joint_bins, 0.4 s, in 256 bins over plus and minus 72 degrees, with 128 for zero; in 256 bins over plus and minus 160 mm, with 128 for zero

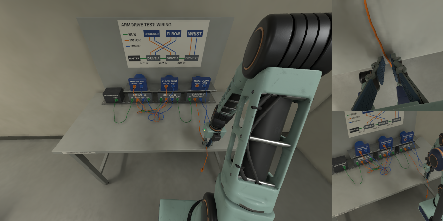R joints 10 24 -5 129 7 23 -26, 399 -89 31, 6 0 -100, 8 -100 0, 17. Torso joints 321. Base. Camera 3 139 664, 74 3 -67, 4 -100 0

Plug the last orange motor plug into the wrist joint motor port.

128 131 129 128 129 125 128 31 128 128 128 128
